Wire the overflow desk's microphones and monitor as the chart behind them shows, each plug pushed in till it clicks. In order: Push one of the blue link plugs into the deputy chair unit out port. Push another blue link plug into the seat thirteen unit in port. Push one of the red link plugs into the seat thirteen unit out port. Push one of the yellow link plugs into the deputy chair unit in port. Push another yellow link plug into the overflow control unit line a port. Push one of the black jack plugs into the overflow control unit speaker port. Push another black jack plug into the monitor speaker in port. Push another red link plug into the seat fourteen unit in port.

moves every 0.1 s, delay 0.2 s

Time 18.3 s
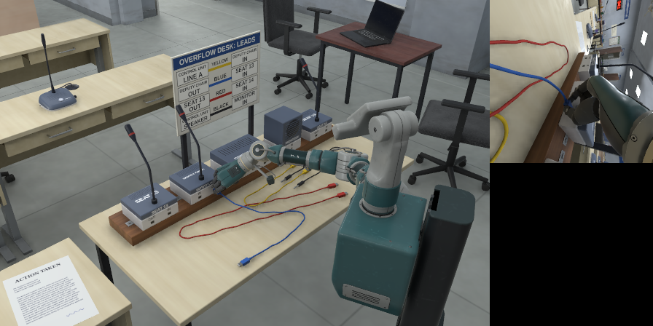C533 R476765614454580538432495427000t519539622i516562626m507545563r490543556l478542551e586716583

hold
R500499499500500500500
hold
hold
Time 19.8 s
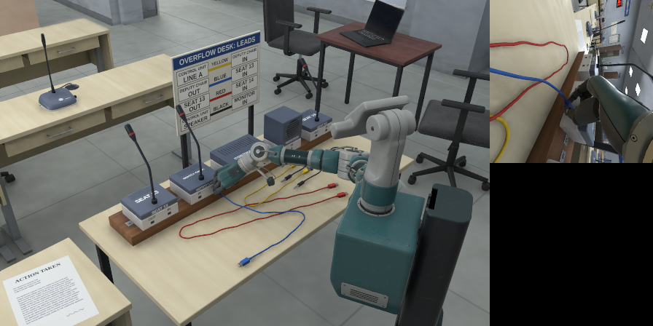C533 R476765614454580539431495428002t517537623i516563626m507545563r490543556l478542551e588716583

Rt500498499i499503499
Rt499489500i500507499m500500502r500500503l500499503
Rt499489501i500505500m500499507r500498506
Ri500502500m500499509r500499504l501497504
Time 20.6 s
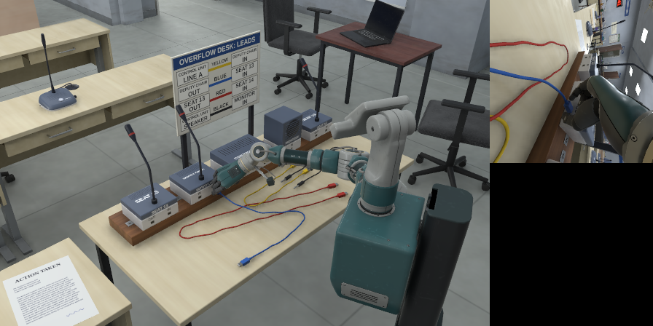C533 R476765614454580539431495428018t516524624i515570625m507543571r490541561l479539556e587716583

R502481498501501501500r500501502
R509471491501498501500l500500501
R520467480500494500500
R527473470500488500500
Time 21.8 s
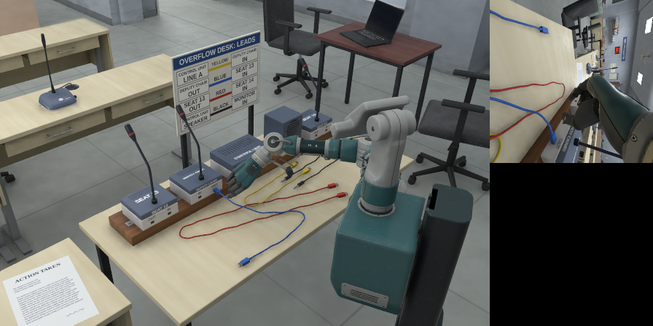C533 R490752592442579519465497406017t515524624i515570625m506543574r490540566l479539559e602706585

R507501473501480500500
R507502473501480499500
R506502472500480499500
R506501472500481500500
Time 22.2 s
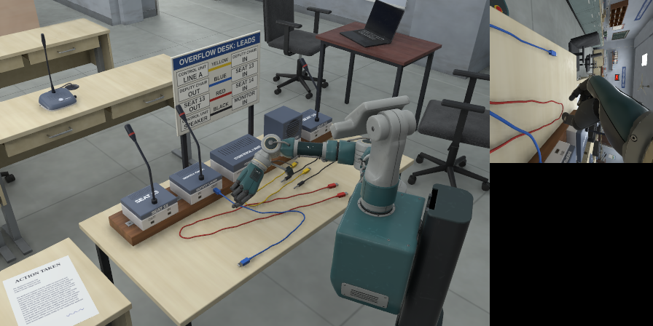C533 R493752580438579503492498400017t515524624i515570625m506543574r490540566l479539559e600708585

R506501472500481500500
R507501472501480500500
R506501472501480500500
R506501472501480500500
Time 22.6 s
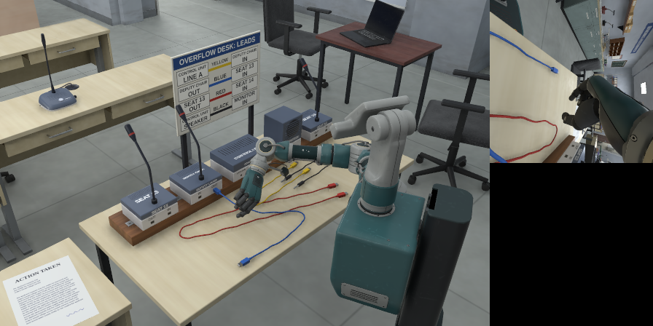C533 R495753569440579487519498402017t515524624i515570625m506543574r490540566l479539559e595711584

R506503472500480500500
R507505470500481500500
R508510467500481500500
R508516467501484500500
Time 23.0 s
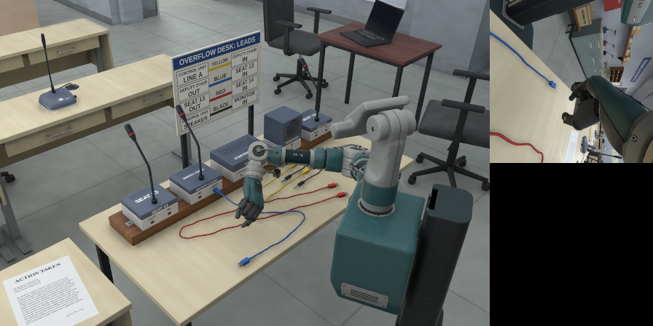C533 R498754557445579471546500411017t515524624i515570625m506543574r490540566l479539559e590714584

R508523470501489500500
R507525476500494500500
R507523483
R504515489
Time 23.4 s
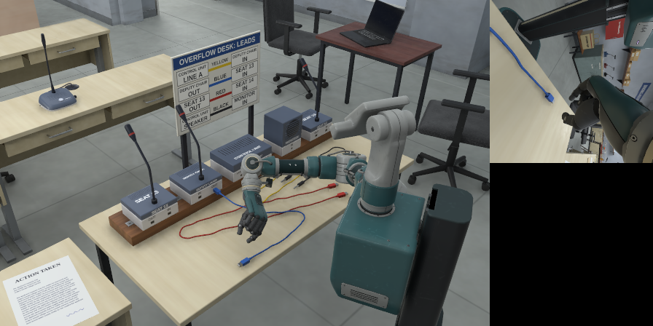C533 R501760545452579461564500423017t515524624i515570625m506543574r490540566l479539559e585719582

R502507495
hold
hold
R501501499
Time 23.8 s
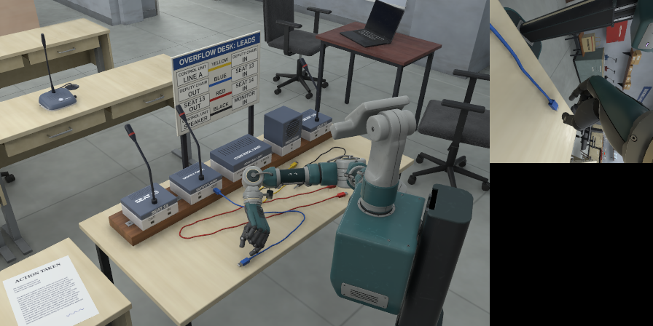C533 R502767540453578459566500425017t515524624i515570625m506543574r490540566l479539559e586721581

R502512498
R502523497501499500500
R502526497
R501521498
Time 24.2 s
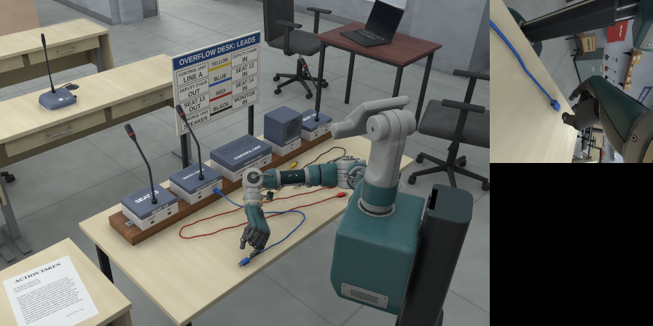C533 R503770540453579459566500425017t515524624i515570625m506543574r490540566l479539559e586722580

R501514498
R501508499
R501504499
hold
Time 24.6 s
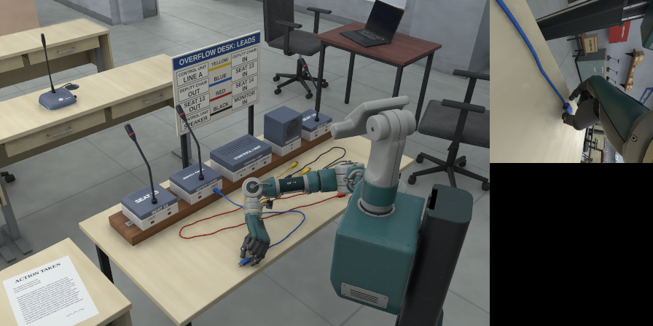C533 R503778539454579459566500425017t515524624i515570625m506543574r490540566l479539559e586725579

hold
R500500499t500504500i500495500
R500498499
hold
Rt500503500i501495500
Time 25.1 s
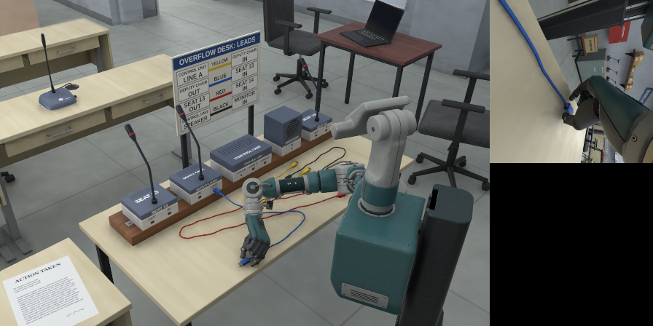C533 R503778539454579459566500425017t515525624i515570625m506543574r490540566l479539559e586725578

Rt500503500i501495500
hold
Rt500503500i500495500
R501498499t500503500i500495500
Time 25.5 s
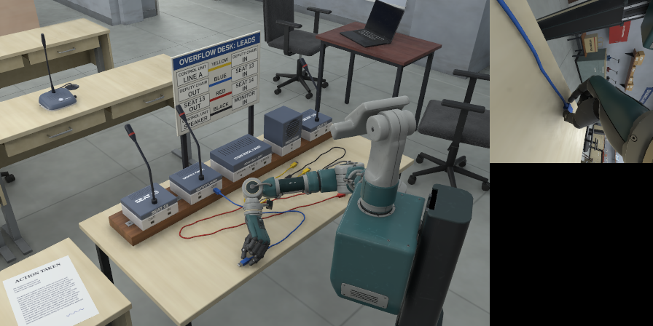C533 R503777539454579459566500425009t515529624i516563625m506543574r490540566l479539559e585725579

R500488499500501500500t500503500i500495500
R498475500500502500500t500504499i500495498
R494460501500505500500t501514496i502486495m500500497r500500497l500501498
R491452503500508500500t502523491i504479490l501500497
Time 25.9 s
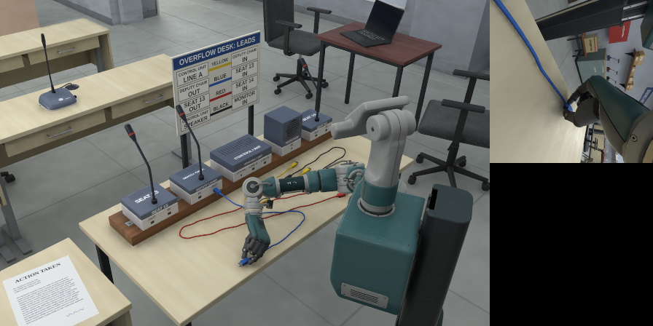C533 R503776539454579460566500425005t515531624i516559626m506543574r490540566l479539559e586725579

R486458505500513500500t502525490i504478489m500500497r500500497l501500497
R482471506500517500500t503526490i505476489m500500497r500500497l501501498
R480484507500520500500t503525491m500500497r500500497l500500498
R480490507500520501500t505522491m500500497r500500497l500500498
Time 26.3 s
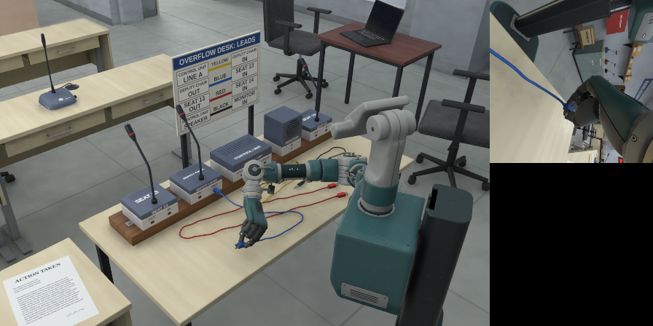C533 R499760541450579465557500418003t515533624i517557625m506544572r490540563l479539557e587719582

R480495506500520501500i504478490m500500497r500500497l500500498
R480497506500520501500
R480498507500520500500t505523491m500500497r500501497l500501498
R480498507500520500500
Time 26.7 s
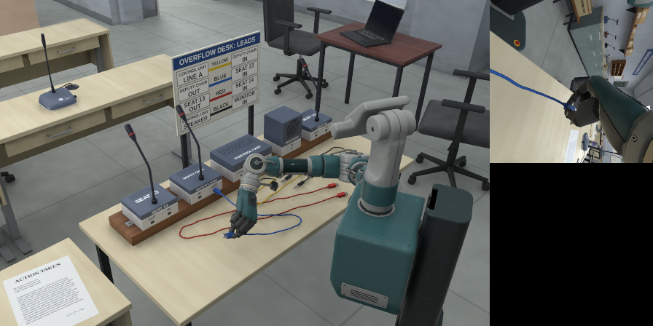C533 R491755545442579480533500406000t514535623i516556625m506544568r490540560l479540554e588717582

R479498506500520501500m500500497l500501498
R479498506500520501500t505522491r499501499
R480498506500520501500
R479498506500520500500m500501499r499501499l500501499
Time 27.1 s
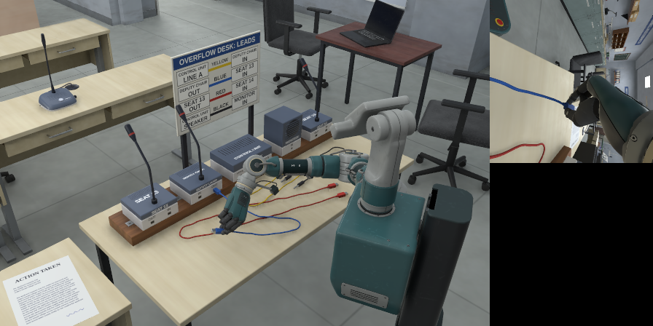C533 R482755549439579497505500400000t514535623i518556625m506544565r490541557l479541552e587717582

R479498506500519500500
R479498506500519500500
R479498506500520501500
R479498506500520501500
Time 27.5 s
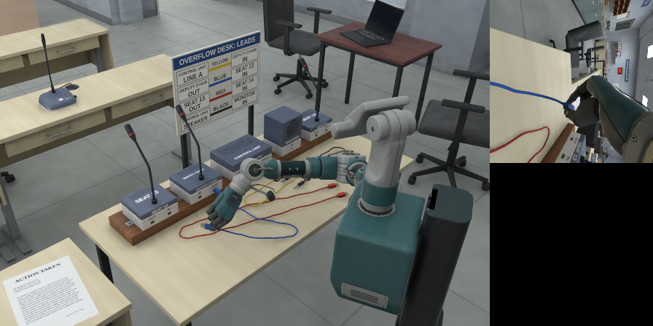C533 R473754553441579513478500402000t515535623i518556625m506545563r490542556l478542551e584718582

R478497507500520500500t506522491r500501500
R477498508500520500500
R475498510501520500500
R472498513501519500500
